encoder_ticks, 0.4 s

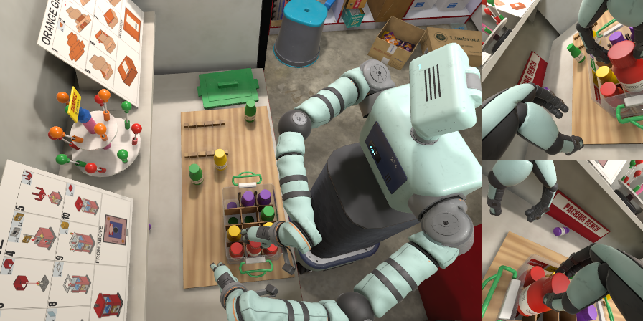R joints 107 5 -78 65 105 -124 159, 522 126 208, 5 5 -100, 82 -58 2, 29, tips 13 18 104, 17 59 105, 3 60 106. L joints 68 38 -17 65 110 -110 -5, 623 200 214, 0 0 -100, -41 91 0, 40, tips 12 -13 105, 18 -65 106, 4 -66 105. Torso joints 238. Base. Camera 617 286 1109, -12 -42 -90, -97 25 1
3269,2101,1165,2784,3244,632,3858,29,13,18,104,17,59,105,3,60,106,2824,2476,1858,2791,3300,796,1989,40,12,-13,105,18,-65,106,4,-66,105,238,0,0,2048

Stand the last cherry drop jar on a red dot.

3189,2070,1120,2772,3140,709,3844,14,12,29,102,18,54,104,4,55,104,2823,2477,1858,2792,3301,795,1989,40,13,-12,105,18,-65,106,4,-66,105,238,0,0,2048
